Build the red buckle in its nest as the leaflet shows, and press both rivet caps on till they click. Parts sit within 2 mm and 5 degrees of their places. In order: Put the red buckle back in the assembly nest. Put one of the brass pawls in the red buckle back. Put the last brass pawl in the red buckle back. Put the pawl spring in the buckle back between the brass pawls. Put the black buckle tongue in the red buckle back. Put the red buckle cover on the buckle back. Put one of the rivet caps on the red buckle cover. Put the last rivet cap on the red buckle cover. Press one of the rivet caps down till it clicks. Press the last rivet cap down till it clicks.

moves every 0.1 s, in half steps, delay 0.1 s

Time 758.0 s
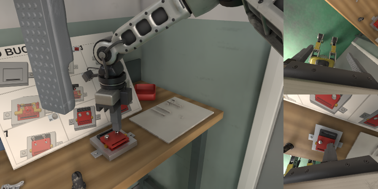C525 R482581372500600500530500595000e542489353 L482514268500600500544500590110e454471202

R500518500
R500524500
R502528500
R502530500
R502530500
R502524500
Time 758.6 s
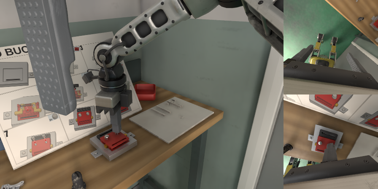C525 R482582372500600501530499595000e541490353 L483513267500600500544500590110e454471202

R502514500
R502504500
R502494500
R500488500
hold
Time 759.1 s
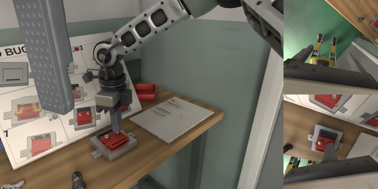C525 R482581372500600500530500595000e542490353 L482514268500600500544500590110e454471202

hold
hold
R493498495
R484496485
R475496478
R472500475
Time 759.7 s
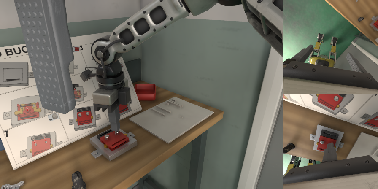C525 R481580371500600500530500595000e541489352 L482514268500600500544500590110e454471202

R479504480
R488508488
R495510495
R498512500
R500516500
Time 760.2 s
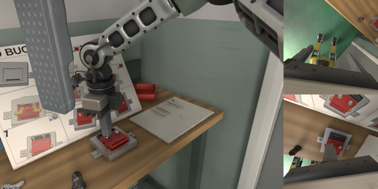C525 R476581366500600500530500595000e536489351 L482514268500600500544500590110e454471202

R500520500
R500526500
R500530500
hold
hold
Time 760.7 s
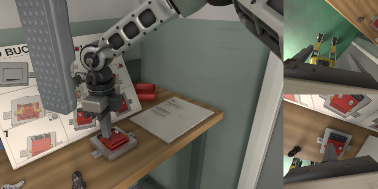C525 R476582366500600501530499595000e535489351 L483513267500600500544500590110e454471202

R502520500
R502508500
R500498500
R500490500
R500488500
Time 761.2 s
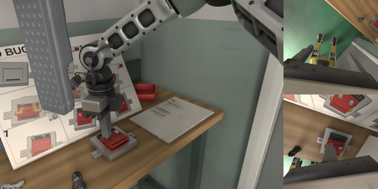C525 R476581366501600500530500595000e536489351 L482514268500600500544500590110e454471202

hold
hold
hold
R502484498500500500540
R505466495500500500540e522492502
R508448491500500500540e534494506
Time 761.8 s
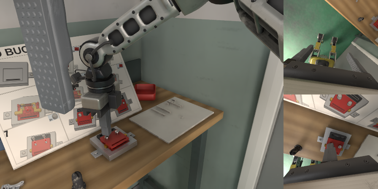C525 R476579366500600500530500595002e537488350 L482514268500600500544500590110e454471202

R508440491500500500537e536490502
R508438491
R508446491
R505462495
R502480498
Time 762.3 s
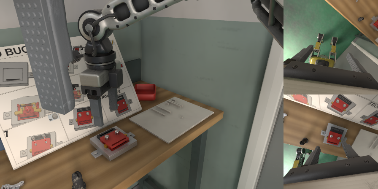C525 R478564364500600500530500595070e545484350 L482514268500600500544500590110e454471202

hold
R500498500
hold
hold
hold
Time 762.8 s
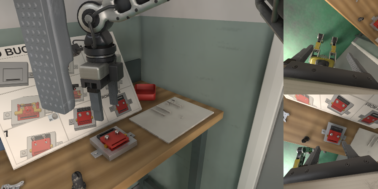C525 R479561364500600500530500595070e546483350 L482514268500600500544500590110e454471202

hold
hold
hold
hold
hold
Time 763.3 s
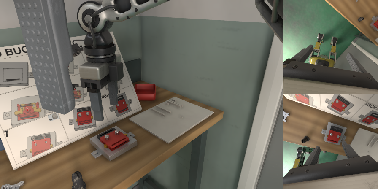C525 R479561364500600500530500595070e546483350 L482514268500600500544500590110e454471202

done
